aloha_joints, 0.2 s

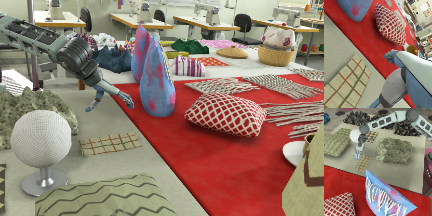R joints 18 52 49 61 -9 54 -64, 1069 85 126, 14 -4 -99, 28 96 0, 81, tips 13 -31 89, 18 110 90, 3 111 91, -10 111 87, -26 105 71. Camera 1865 -458 542, -66 65 -38, 67 73 9
[0.310, 0.904, 0.857, 1.057, -0.151, 0.942, -1.109, 1.00, 0.013, -0.031, 0.089, 0.018, 0.110, 0.090, 0.003, 0.111, 0.091, -0.010, 0.111, 0.087, -0.026, 0.105, 0.071]

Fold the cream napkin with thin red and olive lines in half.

done
